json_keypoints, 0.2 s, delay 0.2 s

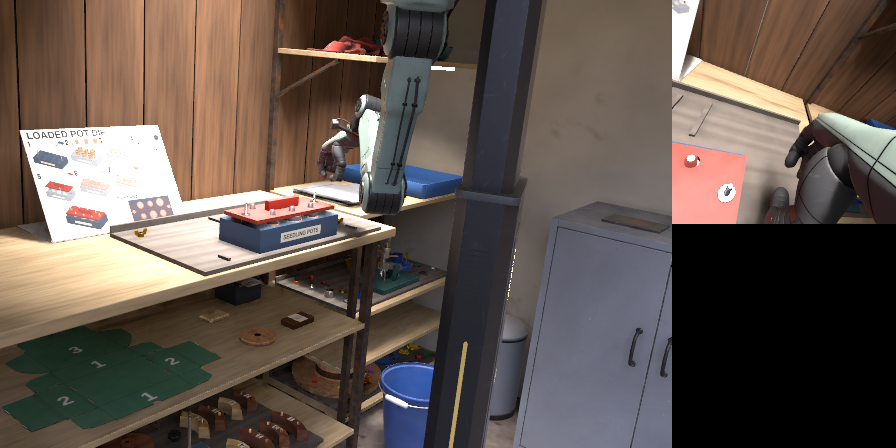R 393 -471 153, 8 9 -99, 73 -68 -1, 18, tips 22 31 129, 23 82 130, 7 53 89, -13 48 79. Base. Camera -223 1355 528, 29 -92 -25, -94 -32 8
{"arm": {"points": [383.9, -482.3, 271.6, 379.7, -458.1, 152.7, 407.2, -483.8, 152.4], "thumb": [22.5, 30.7, 128.9], "index": [23.0, 82.3, 130.3], "middle": [7.5, 52.7, 89.1], "ring": [-13.3, 48.4, 79.4]}, "base": [0.0, 0.0, 0.000]}

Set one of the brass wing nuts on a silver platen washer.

{"arm": {"points": [371.7, -516.7, 255.4, 368.5, -495.9, 135.8, 387.8, -528.4, 135.6], "thumb": [22.6, 29.9, 128.9], "index": [23.2, 81.5, 130.7], "middle": [7.4, 52.7, 88.7], "ring": [-13.3, 48.8, 78.8]}}
